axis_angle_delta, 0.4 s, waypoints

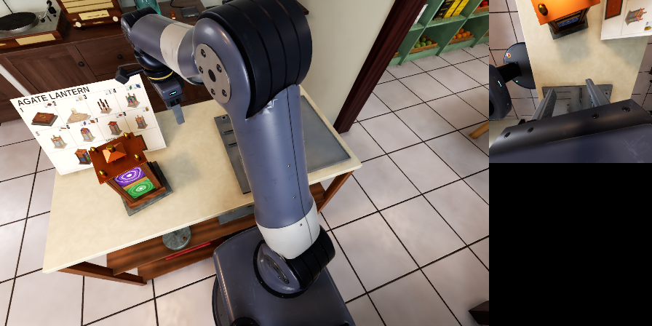R 511 168 314, 1 0 -100, 96 26 1, 60. Base. Camera 7 131 757, 52 -18 -84, -33 -94 0

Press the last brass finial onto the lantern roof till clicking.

position: 0.0 -0.3 -0.3; rotation: -0.98 0.13 -0.15 0.2
base: 0.0 0.0 0.0
